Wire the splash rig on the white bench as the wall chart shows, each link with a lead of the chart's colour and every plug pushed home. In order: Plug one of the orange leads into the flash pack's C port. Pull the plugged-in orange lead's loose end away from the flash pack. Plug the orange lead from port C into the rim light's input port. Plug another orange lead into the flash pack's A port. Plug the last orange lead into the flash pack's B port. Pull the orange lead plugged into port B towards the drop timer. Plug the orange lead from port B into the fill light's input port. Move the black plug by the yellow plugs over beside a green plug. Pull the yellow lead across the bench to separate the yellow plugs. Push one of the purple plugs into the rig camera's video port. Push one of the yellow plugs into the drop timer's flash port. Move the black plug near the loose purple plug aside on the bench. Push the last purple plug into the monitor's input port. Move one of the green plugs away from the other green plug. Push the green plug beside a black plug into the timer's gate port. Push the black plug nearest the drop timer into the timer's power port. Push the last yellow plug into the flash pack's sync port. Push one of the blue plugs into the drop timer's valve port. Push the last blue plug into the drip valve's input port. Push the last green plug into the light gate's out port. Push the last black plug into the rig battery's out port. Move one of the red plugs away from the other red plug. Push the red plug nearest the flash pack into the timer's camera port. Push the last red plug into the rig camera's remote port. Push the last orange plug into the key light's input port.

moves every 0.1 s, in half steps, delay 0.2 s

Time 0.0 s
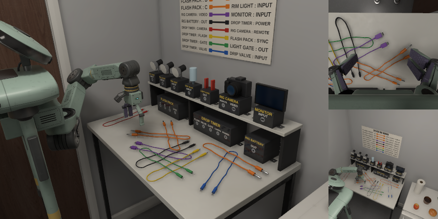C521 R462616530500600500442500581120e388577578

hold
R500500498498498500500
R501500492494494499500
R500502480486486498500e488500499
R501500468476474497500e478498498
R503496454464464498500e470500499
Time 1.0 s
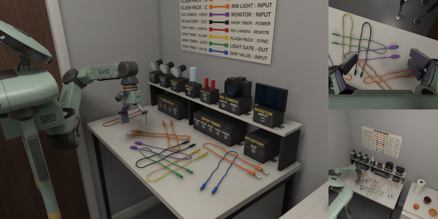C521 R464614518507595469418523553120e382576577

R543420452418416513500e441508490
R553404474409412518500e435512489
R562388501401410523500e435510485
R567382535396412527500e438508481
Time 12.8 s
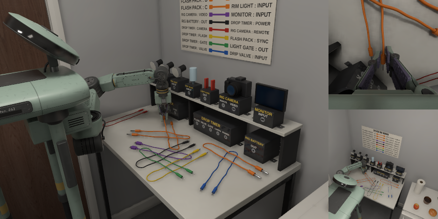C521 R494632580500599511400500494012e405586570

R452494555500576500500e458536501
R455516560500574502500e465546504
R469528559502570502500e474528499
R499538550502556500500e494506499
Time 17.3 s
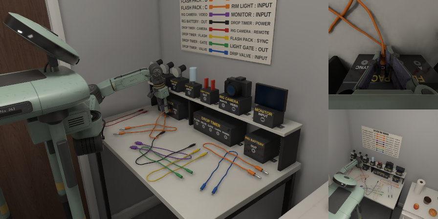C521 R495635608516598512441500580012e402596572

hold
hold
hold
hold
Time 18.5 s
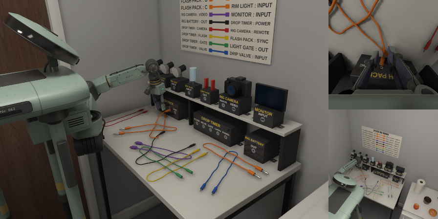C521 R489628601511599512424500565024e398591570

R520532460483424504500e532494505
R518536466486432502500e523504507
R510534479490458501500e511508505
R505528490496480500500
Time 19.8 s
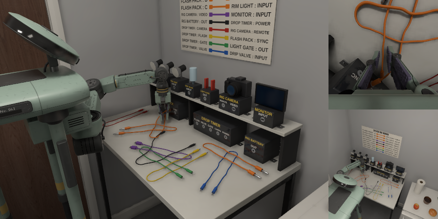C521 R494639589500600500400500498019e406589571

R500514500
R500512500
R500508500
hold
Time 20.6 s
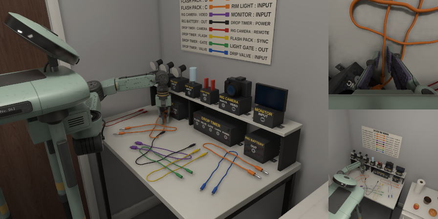C521 R494644589500600500400500499018e406592572

hold
hold
hold
hold
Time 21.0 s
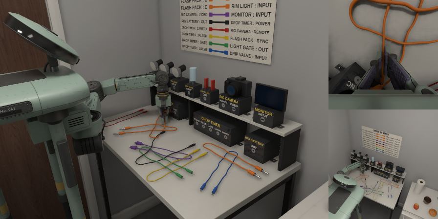C521 R494644589500600500400500499004e406592572

hold
hold
hold
R501494492
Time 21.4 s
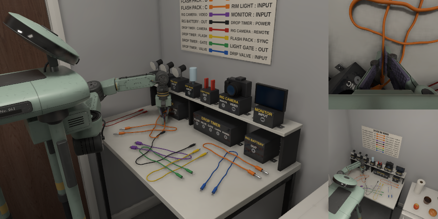C521 R494644589500600500400500499004e406592572

R504488482
R505488468
R509490455e500486496
R509494451500498500500e503482494
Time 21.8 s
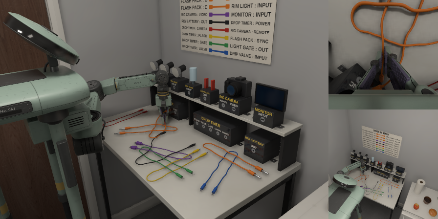C521 R495642587500600500400500498003e406591572

R509496451e502488496
R509498453
R507498454
R506502466
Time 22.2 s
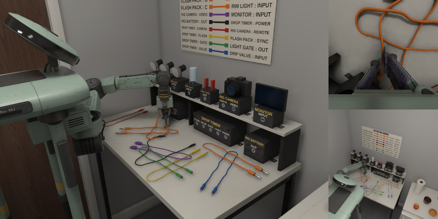C521 R497641576500600500400500497003e407588571

R504504478
R503508488
R500508496
R500506500
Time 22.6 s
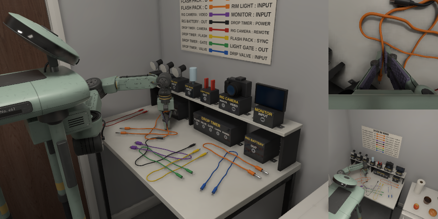C521 R498642570500600500400500497003e408588571

hold
hold
hold
R498500500500500500512
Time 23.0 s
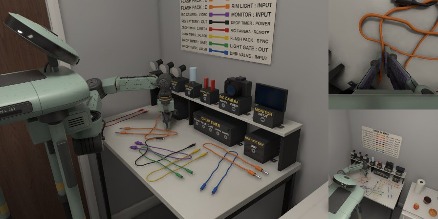C521 R498643569500600500400500498003e408588571

hold
hold
hold
hold
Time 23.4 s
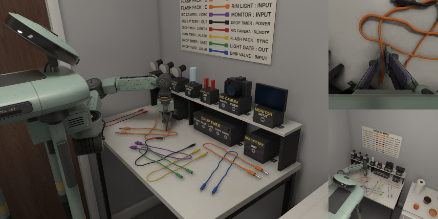C521 R498643569500600500400500497012e407588571

hold
hold
R500486500
R500470500
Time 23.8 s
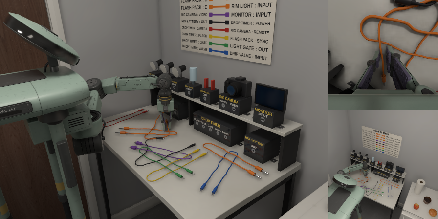C521 R498643569500600500400500497016e407588571

R500454500
R500446500e503470490
R500452500
R500464500
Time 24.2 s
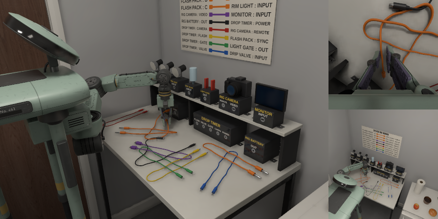C521 R498635569500600500400500498016e408586570

hold
R500496500
hold
hold
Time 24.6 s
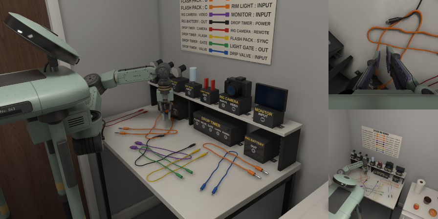C521 R498629569500600500400500498016e408582569

hold
hold
R513510513500504500503
R525518527500510500500
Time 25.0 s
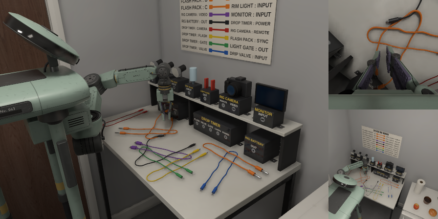C521 R498629569500600500400500498016e408582569

R527528527500518500500
R522532520502522500500
R513530513502516500500
R505524507
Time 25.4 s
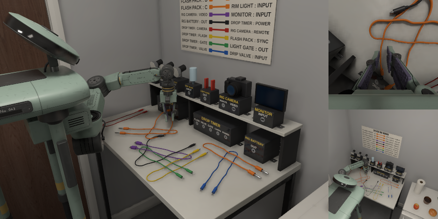C521 R502634574500600500400500507019e413585571

R502516502500502498500
R500508500
R500502500500500500500
R500500500e500494498
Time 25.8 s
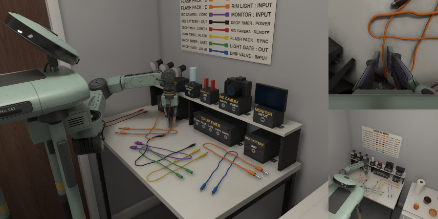C521 R504638575500600500401500513019e414589572

Re498494498
hold
R500500500
hold
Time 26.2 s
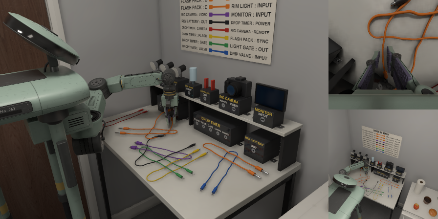C521 R504638575500600500401500513019e414588572

R500502500
R502508498500502500500
R502514498500504500500
R502518500
R500518500
R500514500
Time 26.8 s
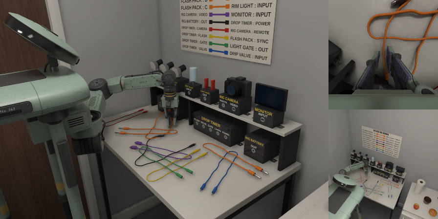C521 R504640575500600500401500514019e414589572

R500512500
R500508500
hold
hold
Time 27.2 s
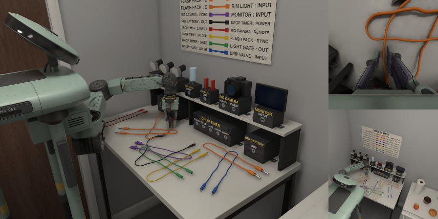C521 R504644575500600500401500515019e414591573

R500500500500500500481
hold
R500502500
hold
hold
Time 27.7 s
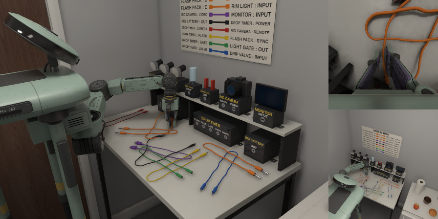C521 R504644575500600500401500515011e414591573

hold
hold
hold
hold
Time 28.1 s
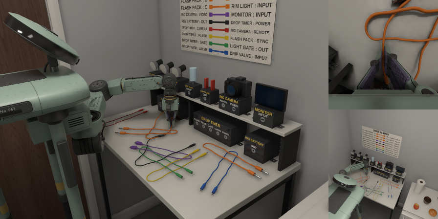C521 R504644575500600500401500515004e414591573

hold
R498486496500498500500
R495472489
R493462471500504500500e495474491
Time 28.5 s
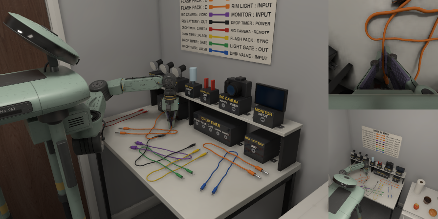C521 R504644575500600500401500514004e414591573

R493458451500512500500
R485460434500530500500
R476468425500550502500
R472480427498570502500e488504501
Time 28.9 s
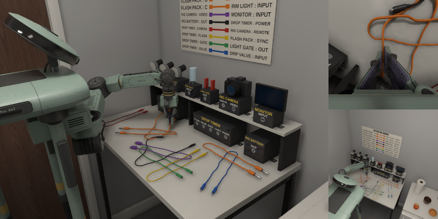C521 R502635567500600501402500521004e413587571

R475490433498584502500e493516505
R482498442498592502500e505526509
R489508451500596502500e506514505
R494518459500598500500e504508502
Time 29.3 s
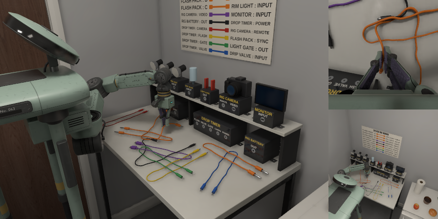C521 R497631552500600501428500569003e410588571

R497524468498596500500e511524507
R501530476498588502500e509520507
R504532482500574500500e504506502
R503528488500554500500e504506502
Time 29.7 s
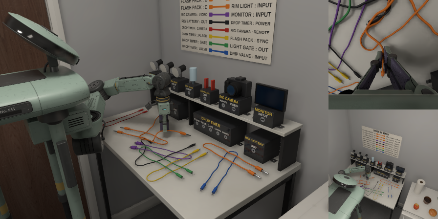C521 R496635543500600500493500600003e412592572

R501524494500532500500
R500518496500514500500
R500512498
hold
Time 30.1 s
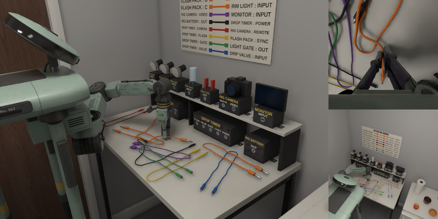C521 R496641541500600500528500596003e413594573

hold
hold
hold
R500506502500508500500
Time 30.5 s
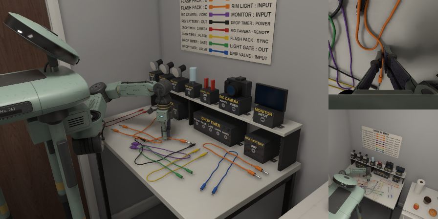C521 R496642541500600500528500596003e413595573

R500510502500514500520
R500506502500510500500
R500502500
R500500500
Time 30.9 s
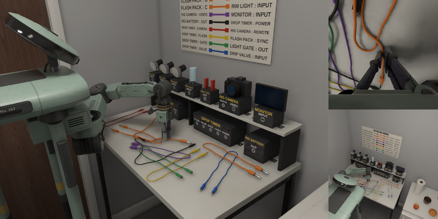C521 R496644541500600500534500594008e413596574

hold
hold
hold
hold
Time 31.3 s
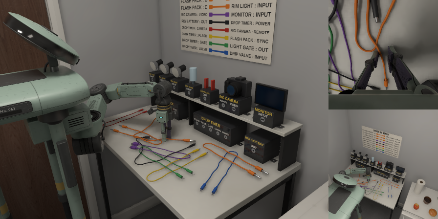C521 R496644541500600500535500594024e413597574

R512500497498500498500
R527498493498498496500
R541498488499496494500
R554498486497494494500
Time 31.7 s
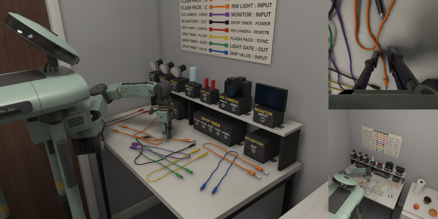C521 R498644541501600499534500594024e414597574

R558498484497492492500e542494499
R556498484499492492500
R546498487499494494500
R539500490499496494500
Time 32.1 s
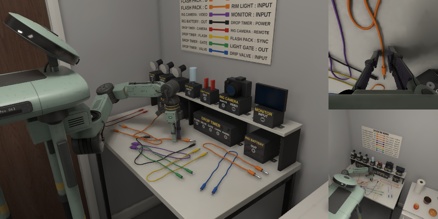C521 R510643538506600498530500596024e423596574

R525500495
R515500496498500496500
R508500497
hold
